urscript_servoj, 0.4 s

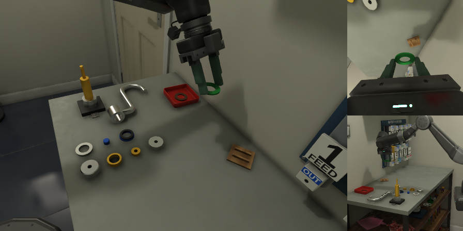R joints 12 57 49 -32 70 -91, 708 -311 216, -1 -50 -86, 100 -3 0, 51. Torso joints 452. Base. Camera 324 -521 481, 58 48 -66, 68 -73 7
servoj([0.2152, 1.0007, 0.8531, -0.5508, 1.2299, -1.5840])
rq_move(137)
set_torso([0.452])
set_base([0.000, 0.000, 0.0000])

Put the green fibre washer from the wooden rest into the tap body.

servoj([0.0800, 0.8782, 1.0931, -0.5605, 1.2299, -1.3507])
rq_move(150)
set_base([0.000, 0.000, -0.0001])
